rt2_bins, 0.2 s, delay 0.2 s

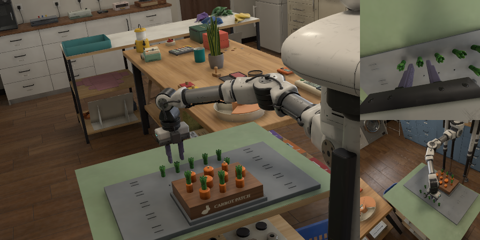R 899 97 77, 0 -1 -100, -17 -98 1, 32. Base. Camera -287 671 784, 82 -42 -39, -50 -86 -12

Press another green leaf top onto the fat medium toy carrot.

0 128 128 120 128 127 128 180 128 128 128
